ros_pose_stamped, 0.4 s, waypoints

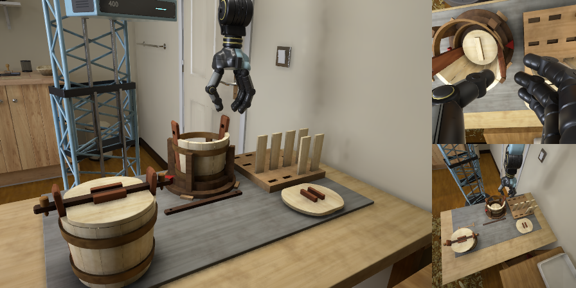R 555 86 263, -2 -4 -100, 51 86 -5, 30, tips 0 -27 176, 30 37 178, 0 26 178, -30 36 178. Base. Camera 1130 -682 471, -59 73 -34, 77 63 3
pose: {position: {x: 0.5547, y: 0.0857, z: 0.2632}, orientation: {x: -0.267, y: -0.963, z: 0.023, w: 0.003}}
gripper: {position: 0.0298}
thumb: {thumb_x: 0.0000, thumb_y: -0.0268, thumb_z: 0.1757}
index: {index_x: 0.0303, index_y: 0.0366, index_z: 0.1779}
middle: {middle_x: 0.0000, middle_y: 0.0263, middle_z: 0.1779}
ring: {ring_x: -0.0303, ring_y: 0.0360, ring_z: 0.1782}
base: {forward: 0.0000, left: 0.0000, turn_left: 0.000}

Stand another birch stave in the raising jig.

pose: {position: {x: 0.6008, y: 0.1112, z: 0.2589}, orientation: {x: -0.565, y: -0.825, z: 0.001, w: -0.001}}
gripper: {position: 0.0304}
thumb: {thumb_x: 0.0000, thumb_y: -0.0267, thumb_z: 0.1758}
index: {index_x: 0.0303, index_y: 0.0368, index_z: 0.1785}
middle: {middle_x: 0.0000, middle_y: 0.0260, middle_z: 0.1775}
ring: {ring_x: -0.0303, ring_y: 0.0369, ring_z: 0.1779}
base: {forward: 0.0000, left: -0.0001, turn_left: 0.000}
